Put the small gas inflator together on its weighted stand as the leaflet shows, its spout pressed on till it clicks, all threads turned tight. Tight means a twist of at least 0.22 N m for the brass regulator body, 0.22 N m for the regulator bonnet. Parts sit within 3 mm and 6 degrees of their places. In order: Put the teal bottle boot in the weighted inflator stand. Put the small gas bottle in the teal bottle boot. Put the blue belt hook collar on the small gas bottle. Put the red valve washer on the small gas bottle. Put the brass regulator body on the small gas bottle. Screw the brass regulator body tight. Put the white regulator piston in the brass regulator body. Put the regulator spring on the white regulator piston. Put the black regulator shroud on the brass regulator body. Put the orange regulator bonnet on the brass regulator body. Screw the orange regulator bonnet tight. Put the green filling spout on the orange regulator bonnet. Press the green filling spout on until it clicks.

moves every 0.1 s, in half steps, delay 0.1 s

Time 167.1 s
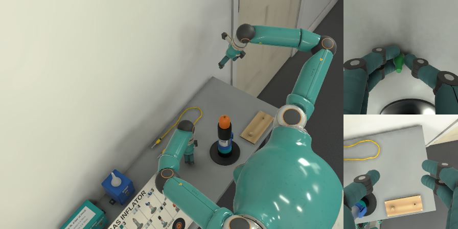C553 R522830564473592528572500569057t500462645i512536646m488536646e611791533 L473906491500600501499499600006t500513646i512491648m488489648e458827421

Lt500490495i500506496m500506496
hold
Li500507497m500507497
hold
Lt500492497
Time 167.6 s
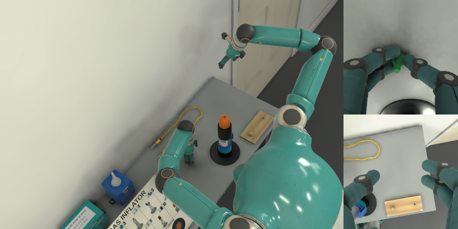C553 R522830564473592528572500569057t500462645i512536646m488536646e611791533 L473906491500600501499499600004t500511645i512491647m488488646e458827421

L500496500
L500478500
L502458501502502501500
R500500500 L506448500504506501500
L511442499506512502500
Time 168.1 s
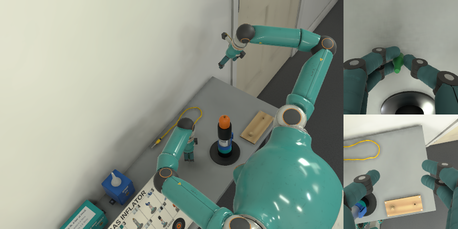C553 R522830564473592528572500569057t500462645i512536646m488536646e611791533 L474900491500600502500498600004t500511645i512491647m488489646e457825420

L520426502510518503500
L528406504515524504500
L532392503519530507500
L537384502521532508500
L539382503520534510500
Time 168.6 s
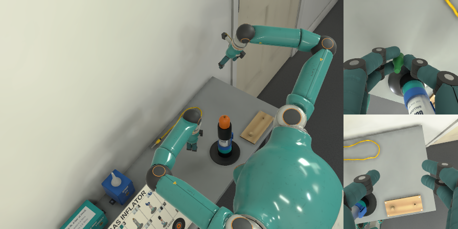C553 R522830564473592528572500569057t500462645i512536646m488536646e611791533 L480876492497599516522485596004t500511645i512491647m488489646e452811416

L539382503520534510500
L539380503520534512500
L541382503517534513500
L551390504509534513500
L564400508497536512500
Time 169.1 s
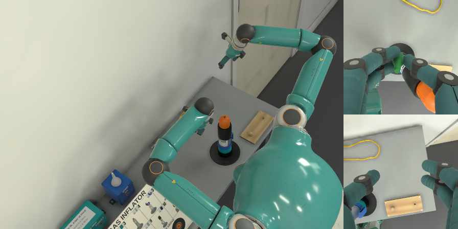C553 R522830564473592528572500569057t500462645i512536646m488536646e611791533 L493840493494593535556474579004t500511645i512491647m488489646e453790413

L583432515474534505500
L596466519452532499500
L589488517451526496500
L566498510462518495500
L532500503480510496500
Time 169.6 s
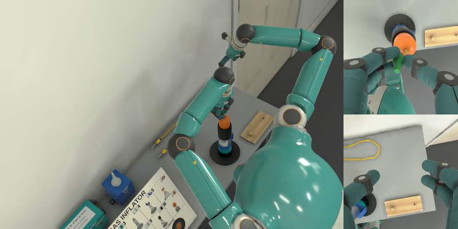C553 R522830564473592528572500569057t500462645i512536646m488536646e611791533 L515831496500600504576498565004t500511645i512491647m488489646e478784431

hold
hold
L500502500
L499502502
L493506510499498504500
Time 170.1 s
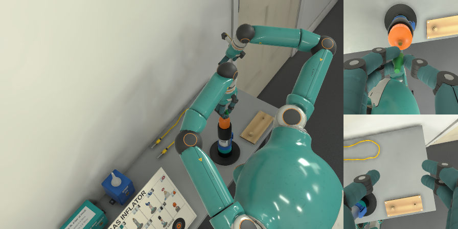C553 R522830564473592528572500569057t500462645i512536646m488536646e611791533 L516831496501600501577499564004t500511645i512491647m488489646e480784432

L488512520498498508500
L491516516
L495516509499500504500
L497512503
L500504500
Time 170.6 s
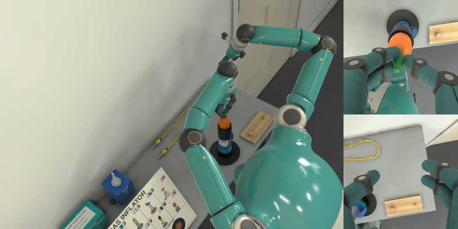C553 R522830564473592528572500569057t500462645i512536646m488536646e611791533 L514834499497600499576503565004t500511645i512491647m488489646e483786434

hold
hold
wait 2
L500502500
L500506500
L500510500
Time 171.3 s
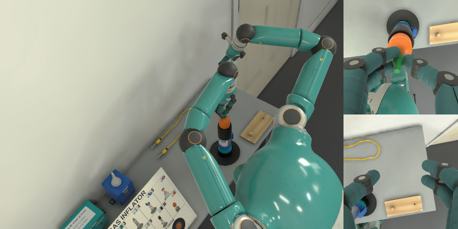C553 R522830564473592528572500569057t500462645i512536646m488536646e611791533 L514835499496600500576503565004t500511645i512491647m488489646e483786434

L500512500
L500512500
L500512500
L500512500
L500508500
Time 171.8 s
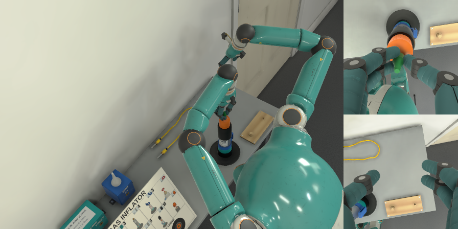C553 R522830564473592528572500569057t500462645i512536646m488536646e611791533 L514838499497600500576503565004t500511645i512491647m488489646e482787434

L500500500
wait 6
Lt500496499i500503499m500503499
Lt500501500i500499500m500499500
Lt500502500i500498500m500498500
L500498500t500503500i500497500m500497500
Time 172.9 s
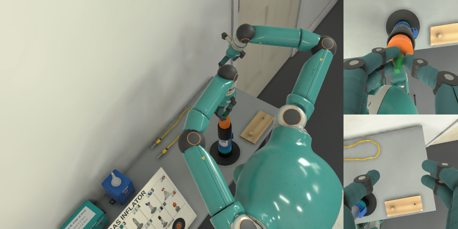C553 R522830564473592528572500569057t500462645i512536646m488536646e611791533 L514838499496600500576503565006t500512646i512490647m488487647e482787434

L500486500t500504500i500496500m500496500
L500472500t500507500i500490500m500492500
L500464500t500506500i500492500m500495500
L499464498
L493470494t500502500m500499500
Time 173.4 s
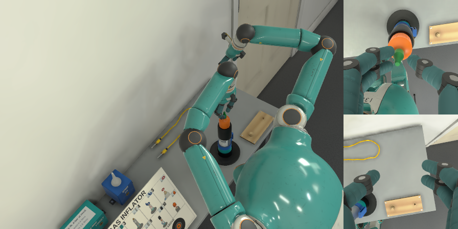C553 R522830564473592528572500569057t500462645i512536646m488536646e611791533 L514832499496600500576503565022t500520646i512481647m488481646e484784434

L487478488
L480488482
L479498479
L485504487
hold
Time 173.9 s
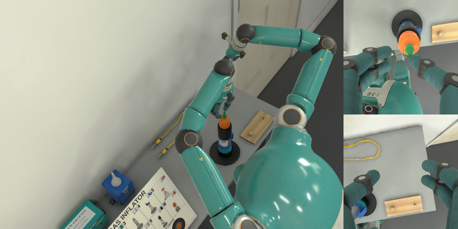C553 R522830564473592528572500569057t500462645i512536646m488536646e611791533 L510828495496600500576503565024t500521646i512480647m488480646e478782430

L500500500
hold
L500500500
L500506500
L500512500
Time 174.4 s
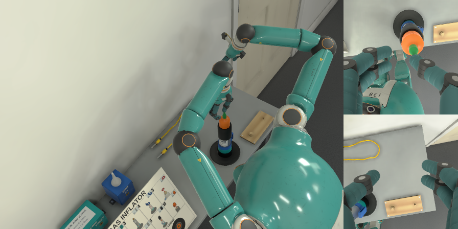C553 R522830564473592529572500569057t500462645i512536646m488536646e611791533 L510829495496600500576503565024t500521646i512480647m488480646e478783430

L500514500
L498518499
L498520499t500503501
L498522499
L498522499t500506503
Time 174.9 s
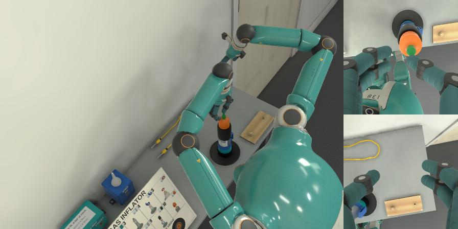C553 R522830564473592529572500569057t500462645i512536646m488536646e611790533 L510830495497600501576502565019t500516643i512480647m488480646e477783430

L498522499t500508504
Lt500510505
Lt500511505
Lt500512505
Lt500513506
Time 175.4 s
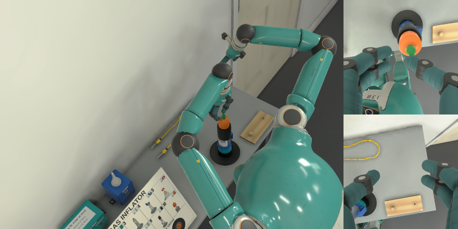C553 R522830564473592529572500569057t500462645i512536646m488536646e611791533 L510830495498600501576501565019t500516643i512480647m488480646e477784430

Lt500513505
Lt500513505
hold
L496518499497500503500t500512505
L494500492499500504500
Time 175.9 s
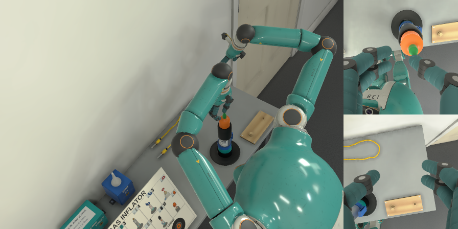C553 R522830564473592529572500569057t500462645i512536646m488536646e611791533 L510829495498600502576500565024t500521645i512480647m488480646e477783430

L487486480505500504500t500511504
L479478459515500504500
L468470437526500505500t500496498
L460470422532502505500t500491497
L459474424530502502500t500491497
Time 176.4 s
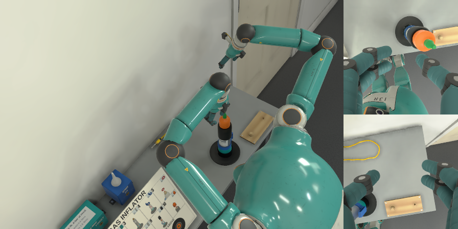C553 R522830564473592528572500569057t500462645i512536646m488536646e611791533 L503823482494598520577492564029t500527648i512480647m488480646e460779414

L468480437527500501500
L479486457518500501500
L491494481t500499499
L497500495
hold
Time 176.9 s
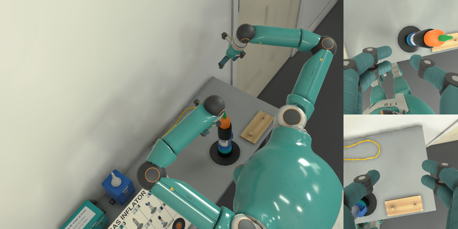C553 R522830564473592529572500569057t500462645i512536646m488536646e611791533 L498820472493594534577483562024t500521646i512480647m488480646e451778401

hold
hold
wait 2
L499500502
hold
hold
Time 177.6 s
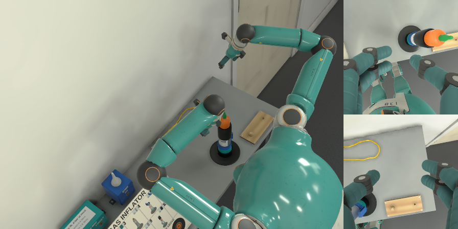C553 R522830564473592528572500569057t500462645i512536646m488536646e611791533 L498820473493594533577484562024t500521645i512480647m488480646e451778402

hold
hold
hold
hold
hold
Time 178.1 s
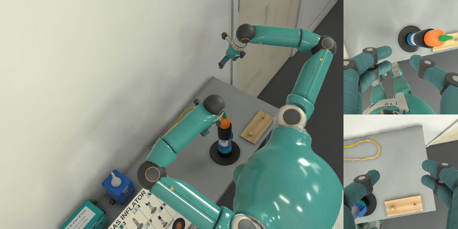C553 R522830564473592528572500569057t500462645i512536646m488536646e611791533 L498820473493594533577484562024t500521645i512480647m488480646e451778402

hold
hold
hold
hold
hold
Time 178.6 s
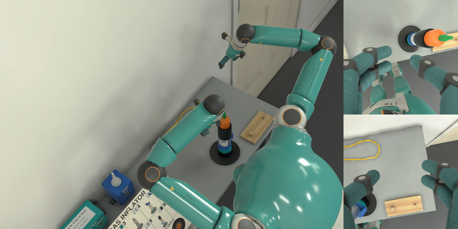C553 R522830564473592528572500569057t500462645i512536646m488536646e611791533 L498820473493594533577484562024t500521645i512480647m488480646e451778402

done
